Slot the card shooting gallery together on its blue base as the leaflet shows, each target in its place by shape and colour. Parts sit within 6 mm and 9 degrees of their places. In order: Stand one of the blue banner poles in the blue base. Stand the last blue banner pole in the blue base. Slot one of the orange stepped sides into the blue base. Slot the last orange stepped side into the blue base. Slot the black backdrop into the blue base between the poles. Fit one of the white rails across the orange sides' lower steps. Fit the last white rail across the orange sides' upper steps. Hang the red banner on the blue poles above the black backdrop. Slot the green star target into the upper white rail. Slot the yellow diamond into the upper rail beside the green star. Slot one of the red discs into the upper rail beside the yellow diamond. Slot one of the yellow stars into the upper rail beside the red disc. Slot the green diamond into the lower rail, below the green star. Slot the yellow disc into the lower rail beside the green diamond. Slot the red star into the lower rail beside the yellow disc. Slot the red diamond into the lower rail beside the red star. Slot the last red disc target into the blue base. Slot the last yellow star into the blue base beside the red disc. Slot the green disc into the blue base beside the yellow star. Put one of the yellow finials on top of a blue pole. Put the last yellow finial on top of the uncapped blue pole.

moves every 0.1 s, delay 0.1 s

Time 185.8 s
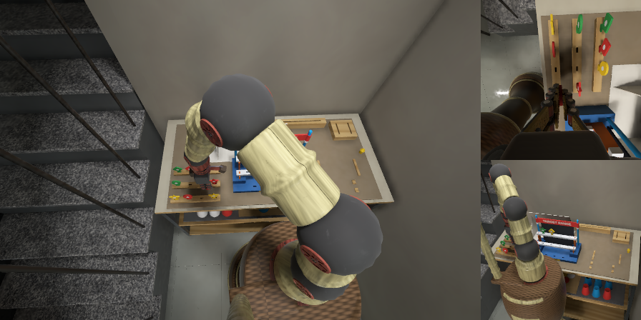C562 R465716339499600500497500600005e501555299

R551473520
R551473520
R551473520
R551473520
R551473521
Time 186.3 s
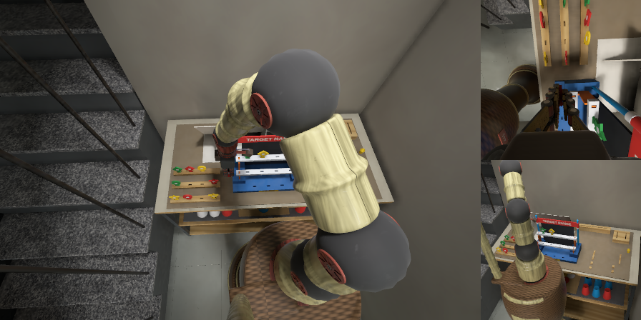C562 R490703348498600500497500600005e518546296

R551473521
R551474520
R551473520
R551473520
R552473521
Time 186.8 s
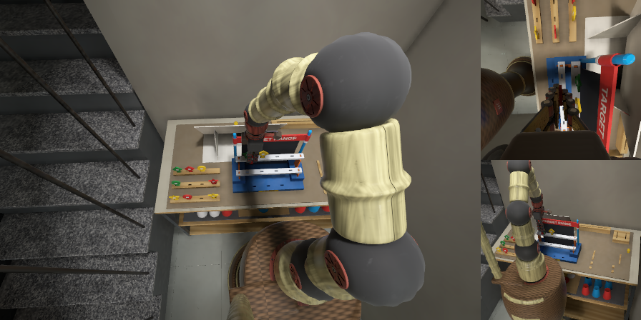C562 R515690358498600500497500600005e531540292

R551475521
R548481520
R543490517
R535505514
R526519510500500499500
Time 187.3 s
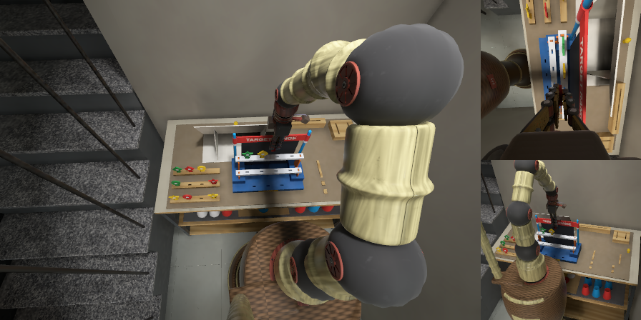C562 R536684368499600500497500600005e540539294

R516531505
R508533503
R503526500
R501516499
R501506499
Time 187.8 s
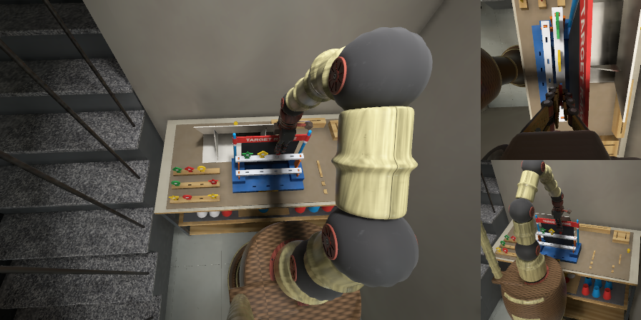C562 R541698368499600500497500600005e541545303

R501502499
hold
hold
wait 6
R500499499
R499501499
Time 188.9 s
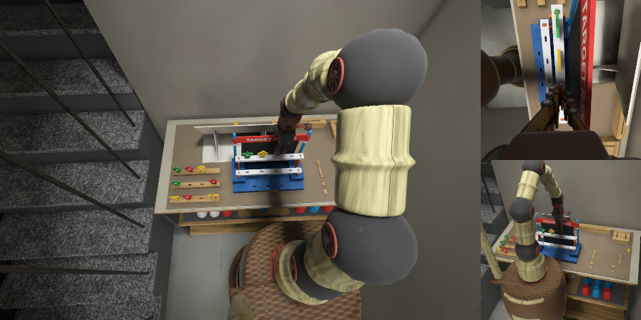C562 R541698369499600500497500600005e541546304

R499502499
R500504499
R501504499
R501505498
R501504499
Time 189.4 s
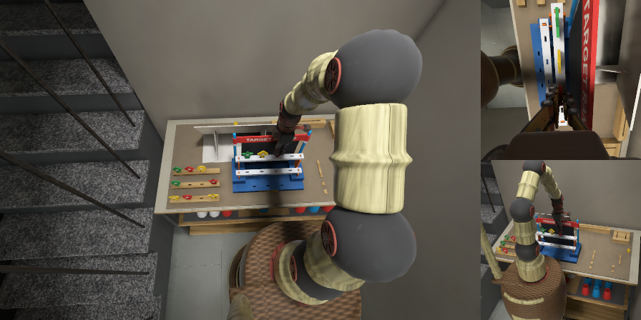C562 R540701369499600500497500600005e541547305

R501505499
R501504499
R500505499
R500504499
R500505499
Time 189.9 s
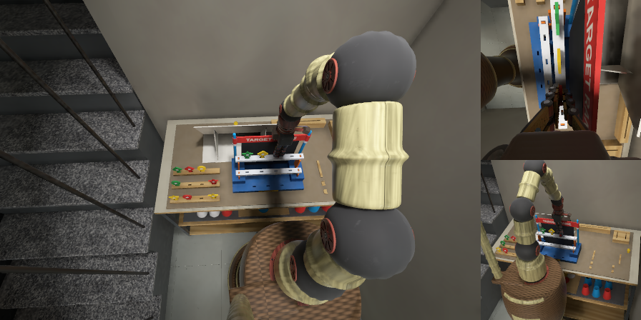C562 R540704369499600500497500600005e541549307

R501503499
R501498499
hold
hold
hold
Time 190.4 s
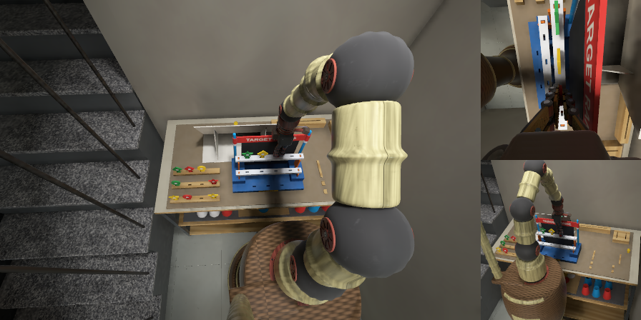C562 R540704369499600500497500600005e541549307

hold
hold
R500499499500500500510
R500499499500500500507
hold
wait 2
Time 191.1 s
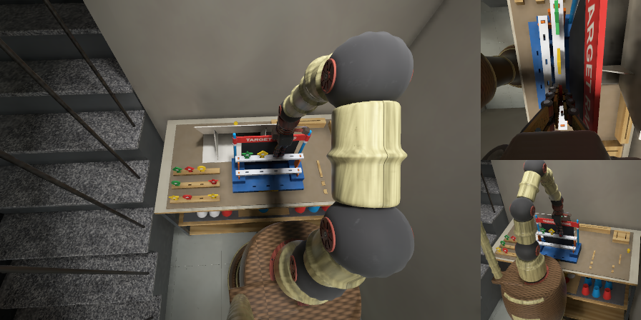C562 R540704369500600500497500600007e541549307

hold
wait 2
R501498499
R501496499
R501490499
R501480499
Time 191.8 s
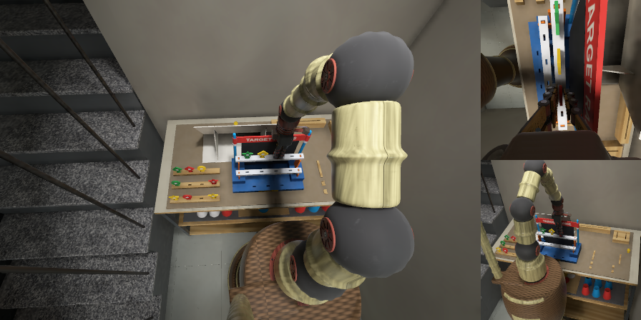C562 R540704369499600500497500600013e541548306

R500467498
R497459497
R492457494
R484465490499500500507
R475478486
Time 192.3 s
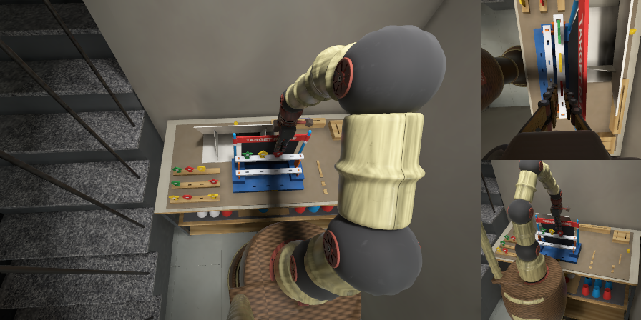C562 R538687368499600500497500600013e540540294

R466493483
R458507479500500500500
R454516476
R452520474
R452520475
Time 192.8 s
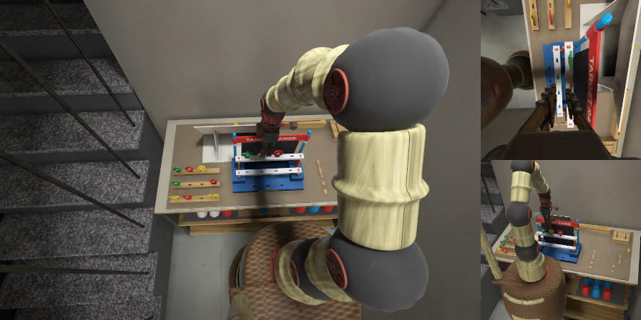C562 R519688359501600500497500600020e532539291

R453520475
R453520475
R453521474
R453521475
R453520475
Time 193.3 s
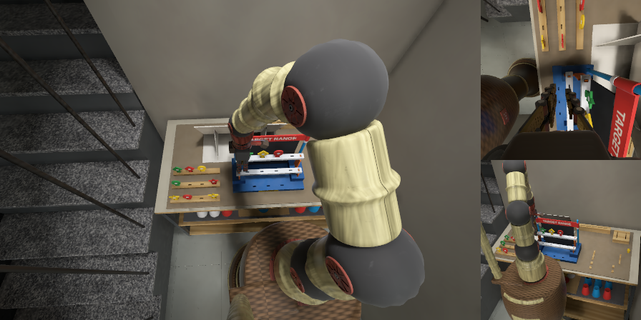C562 R494699347501600500497500600020e519543292

R453521475
R453522475
R456525477
R464531480
R474536485
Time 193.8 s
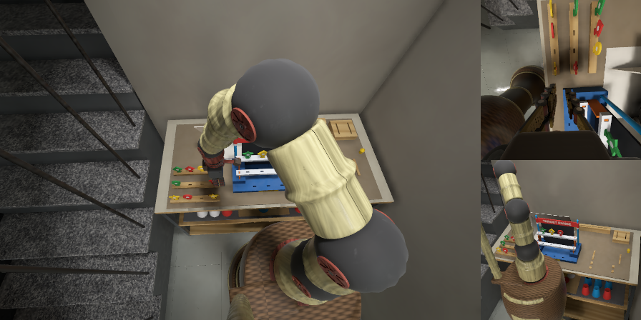C562 R471711336501600500497500600020e503552295

R486537491
R494531496
R499521498
R501511499
hold
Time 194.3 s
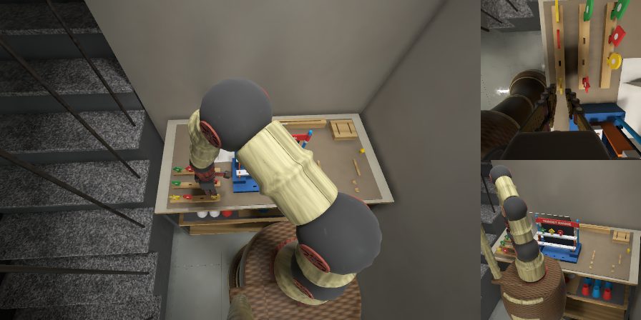C562 R466726332501600500497500600020e496561300

hold
hold
R501504500
R501510500
R502518499500501500500
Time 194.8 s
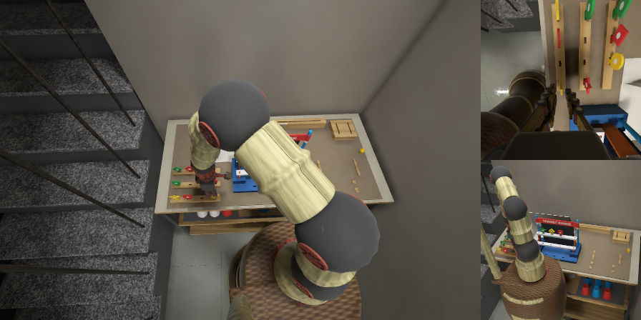C562 R466728333500600500497500600020e495563302

R502522500
R502525499
R501523500500500500480
R502518499
R501511499
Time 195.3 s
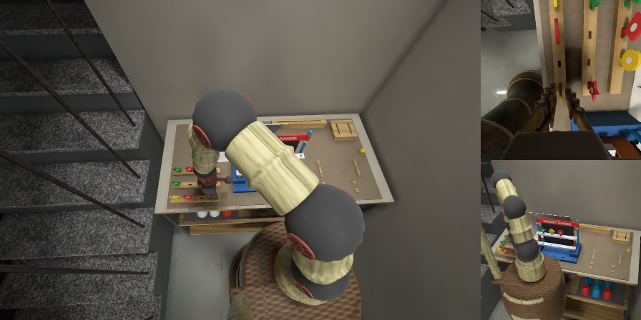C562 R466740333501600499498501600020e490572307

R501504499501500501500
hold
hold
hold
R501499499
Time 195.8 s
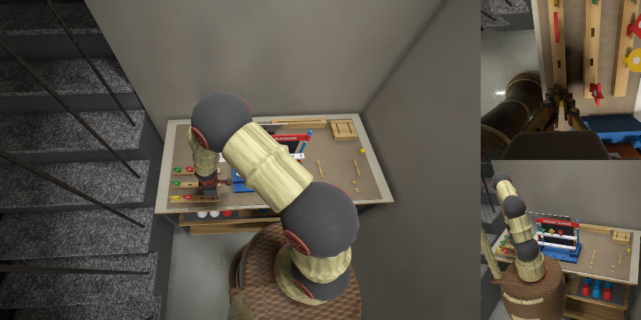C562 R466742333500600500498500600006e490573307

hold
hold
R501493499
R501486499
R503473500
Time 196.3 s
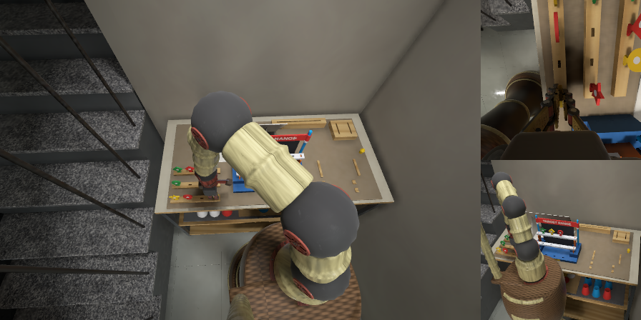C562 R466741332500600500498500600005e491571306

R506464501
R514457505
R524457509
R535462514
R543468517
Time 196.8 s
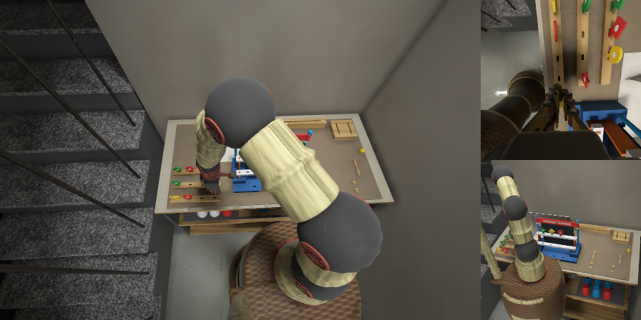C562 R473723335499600501498499600005e503557300

R548473518
R548474519
R548475519
R548475519
R548475518
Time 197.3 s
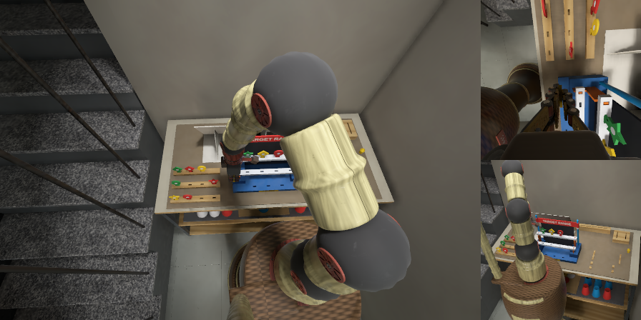C562 R495710344499600500498500600005e520548298

R548474518
R548474519
R549475519
R549475519
R548474519
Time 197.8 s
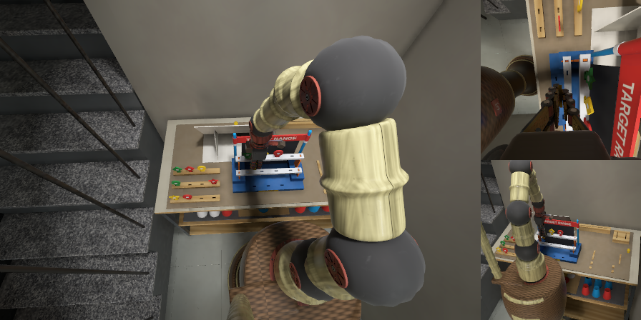C562 R519698354499600500498500600005e533541294

R548474519500500499500
R548474519
R549475519
R548477518
R544485517
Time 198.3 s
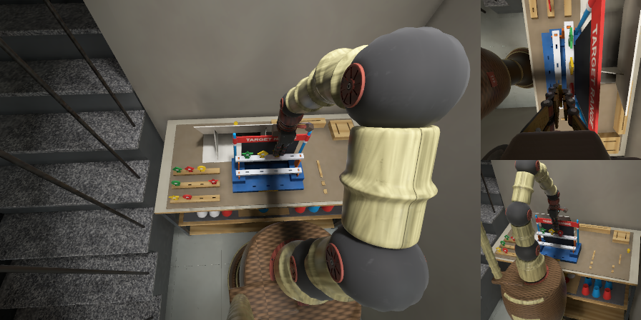C562 R542685363498600500498500600005e543538291

R538496515
R529512512
R521524509
R513531505
R506530501
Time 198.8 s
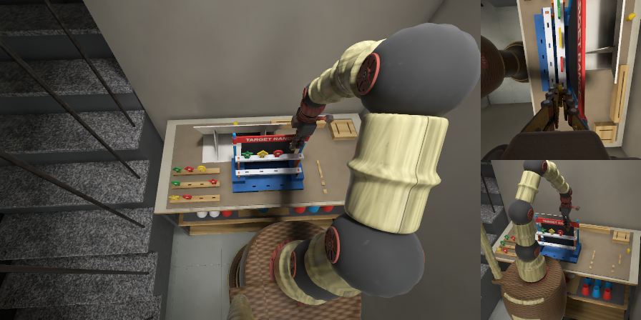C562 R557689369499600500498500600005e548543300

R502523500
R501514499
R500505499
hold
hold
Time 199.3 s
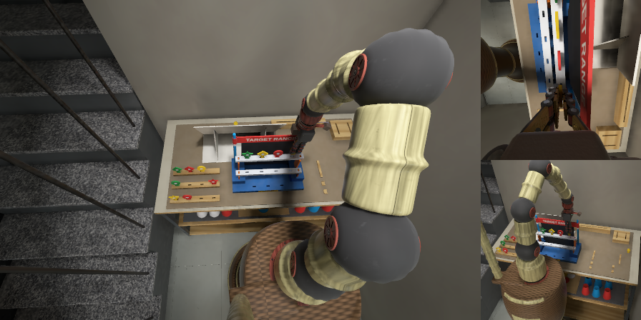C562 R558698369499600500498500600005e549546304

R500499499
hold
hold
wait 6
R501501499
R502503500
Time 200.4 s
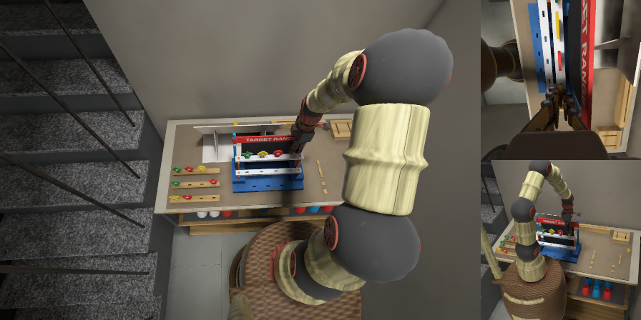C562 R558698369499600500498500600005e549546304

R501504500
R501504500
R500504499
R500504498
R500504498
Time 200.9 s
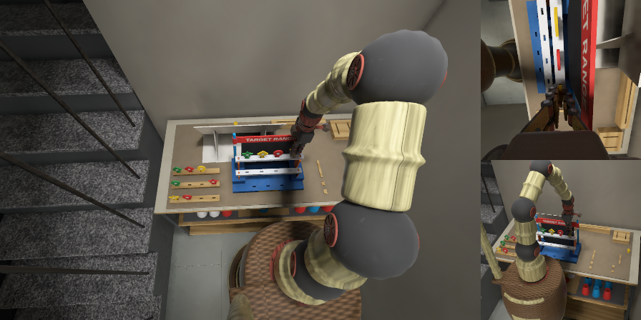C562 R558701369499600500498500600005e549548306

R500505499
R500505499
R500505499
R500504499
R500504499
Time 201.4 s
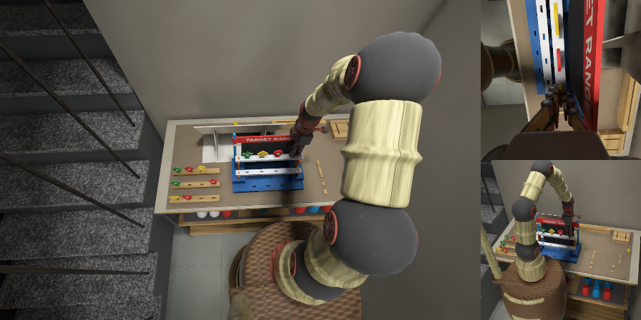C562 R558704369499600500498500600005e550550308

R500502499
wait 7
R500499499500500500510
R500499499500500500507
hold
hold
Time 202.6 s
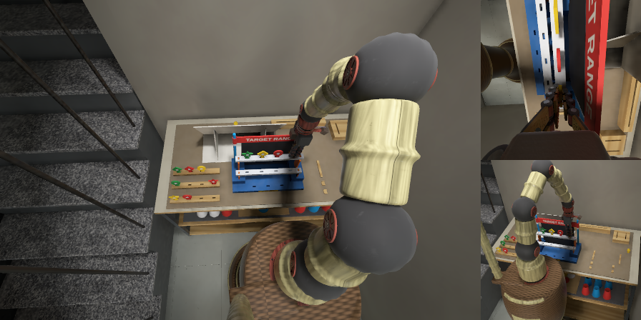C562 R558705369499600500498500600005e550550308

hold
hold
hold
hold
R500492499
R500484499
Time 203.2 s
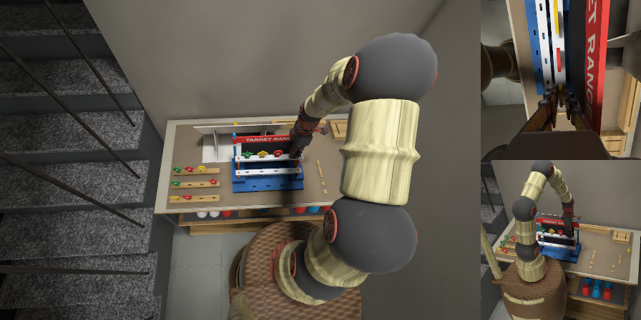C562 R558705369499600500498500600013e550550308

R500472499
R498464496
R492462493
R484468488
R474481482
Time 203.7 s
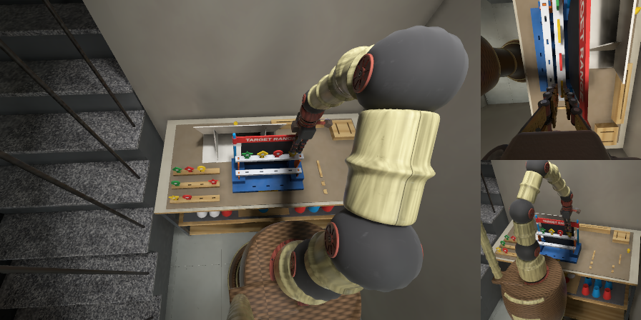C562 R555690367500600501498499600013e547541297

R464493477
R456502473
R452506473
R449509475
R448509479
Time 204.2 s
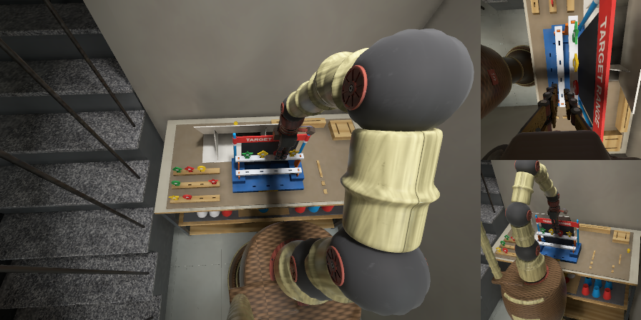C562 R534690356500600500498500600013e538539290

R446509484
R445509489500499501507
R444510494
R444510498
R445510503
